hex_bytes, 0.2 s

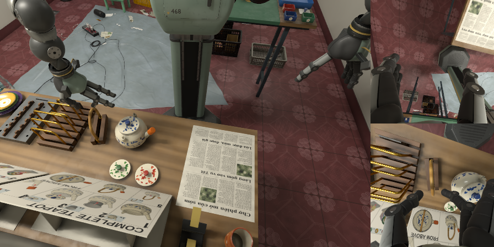R -363 536 458, -1 100 0, 99 1 15, 37, tips 0 -28 145, 23 103 129, 0 27 146, -23 100 132. L 435 415 462, 0 100 0, -100 0 5, 126, tips 0 76 145, 23 -74 147, 0 -74 147, -23 -74 147. Base. Camera 1506, 0 82 57, 100 0 0

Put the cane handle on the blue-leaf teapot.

7E68058887FF80381DC618008428018008008008007B3801800800800800800800800800800000800800800800800800800800800800800800800800800
